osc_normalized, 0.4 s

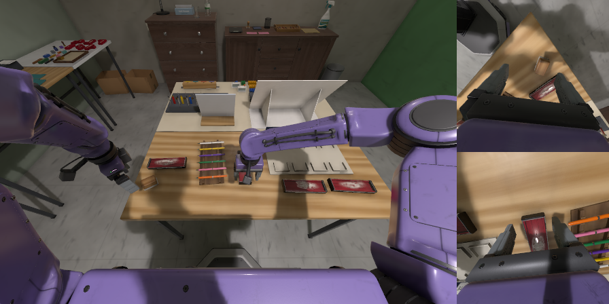R 435 -75 59, 0 0 -100, 0 100 0, 75. L 380 340 152, 0 0 -100, 78 62 0, 94. Base. Head 0 52. Camera 125 0 612, 62 0 -78, 0 -100 0

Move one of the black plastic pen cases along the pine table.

[0.002, -0.007, -0.165, 0.072, 0.000, 0.014, -0.60, 0.000, 0.000, 0.000, 0.000, 0.000, 0.000, -1.00, 0.000, 0.000, 0.000, 0.000, 0.000]
